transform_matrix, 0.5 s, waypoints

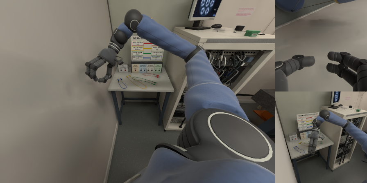R 570 -142 396, -15 73 -66, -32 60 73, 27, tips 0 -26 159, 15 24 160, -15 24 160. Base. Head -39 40. Camera 122 -60 662, 60 -47 -65, -62 -78 0
matrix: -0.936 -0.321 -0.148 0.570 -0.321 0.600 0.733 -0.142 -0.146 0.733 -0.664 0.396; gripper: 0.027; thumb: 0.000 -0.026 0.159; index: 0.015 0.024 0.160; middle: -0.015 0.024 0.160
base: 0.000 0.000 0.000
head: -0.672 0.700

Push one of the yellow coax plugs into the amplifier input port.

matrix: -0.995 0.066 0.081 0.587 0.104 0.651 0.752 -0.307 -0.003 0.756 -0.654 0.282; thumb: 0.000 -0.025 0.159; index: 0.015 0.024 0.161; middle: -0.015 0.024 0.161
